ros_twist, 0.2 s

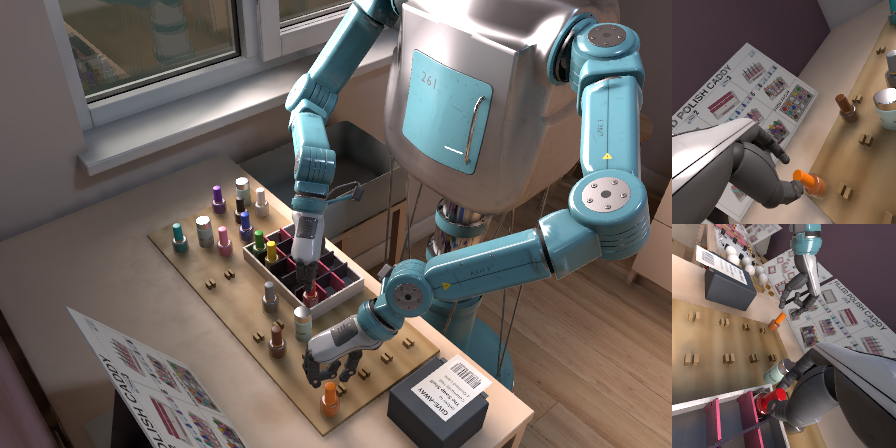R 461 12 84, 4 2 -100, 77 64 4, 6, tips 15 31 124, 16 59 125, 6 44 63. L 576 218 104, 4 -2 -100, -92 39 -5, 17, tips 15 -24 124, 15 -69 126, 7 -43 74. Base. Camera 947 677 922, -49 -59 -64, -78 63 1

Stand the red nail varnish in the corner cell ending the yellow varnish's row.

right_twist: {linear: {x: 0.000, y: 0.000, z: 0.003}, angular: {x: 0.00, y: 0.00, z: 0.00}}
right_gripper: {position: 0.000}
right_thumb: {thumb_x: -0.004, thumb_y: -0.030, thumb_z: 0.010}
right_index: {index_x: -0.005, index_y: 0.026, index_z: 0.010}
right_middle: {middle_x: 0.000, middle_y: 0.005, middle_z: 0.001}
left_twist: {linear: {x: -0.001, y: 0.000, z: -0.084}, angular: {x: 0.00, y: 0.00, z: 0.00}}
left_gripper: {position: 0.011}
left_thumb: {thumb_x: -0.001, thumb_y: -0.020, thumb_z: 0.005}
left_index: {index_x: 0.000, index_y: 0.029, index_z: 0.000}
left_middle: {middle_x: 0.000, middle_y: 0.000, middle_z: 0.000}
cmd_vel: {linear: {x: 0.000, y: 0.000}, angular: {z: 0.00}}
